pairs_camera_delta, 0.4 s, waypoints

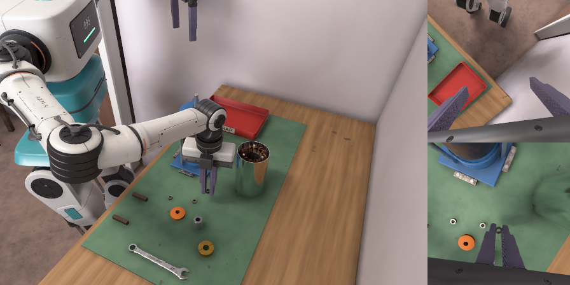R -16 132 882, -3 76 65, 98 14 -12, 12. L -109 -411 1141, -3 76 65, -50 -57 65, 128. Base. Camera 737, 2 -76 -65

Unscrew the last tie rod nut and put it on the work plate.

R: position x=+8 y=+38 z=+13 rotation rx=-0.3 ry=+8.1 rz=+6.8 grip=-12 | L: position x=+0 y=+0 z=+0 | base forward=+0 left=+0 turn_left=+0.0
